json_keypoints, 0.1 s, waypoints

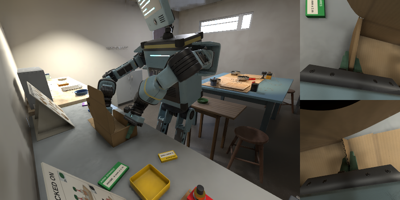R 502 -126 17, 29 -1 -96, -3 -100 0, 2. L 466 98 28, 55 0 -84, 1 -100 1, 10. Base. Camera 771 636 455, -62 -70 -36, -74 67 -4
{"right": {"points": [466.7, -125.4, 132.2, 501.8, -115.1, 17.3, 501.2, -137.4, 17.3]}, "left": {"points": [400.2, 97.9, 128.1, 466.1, 82.8, 27.8, 466.0, 112.4, 27.6]}, "base": [0.0, 0.0, 0.000]}

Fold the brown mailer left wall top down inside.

{"right": {"points": [465.7, -126.6, 116.8, 500.3, -117.2, 1.8, 500.0, -137.2, 1.8]}, "left": {"points": [408.4, 100.0, 111.2, 474.2, 86.9, 10.7, 473.7, 114.6, 10.6]}, "base": [0.3, -0.1, 0.000]}
